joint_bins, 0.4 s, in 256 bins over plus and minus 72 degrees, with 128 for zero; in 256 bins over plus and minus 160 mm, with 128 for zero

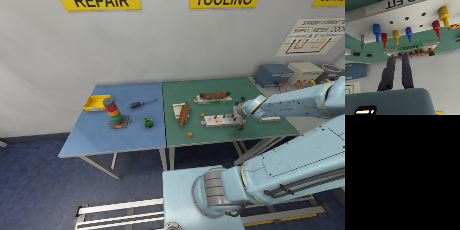R joints 95 24 66 137 18 2 -57, 426 -207 93, 62 1 -79, -2 100 0, 16. Torso joints 352. Base. Camera 17 177 585, 64 -6 -77, -10 -100 0

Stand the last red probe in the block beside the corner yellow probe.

128 128 128 128 128 128 128 56 128 128 113 128
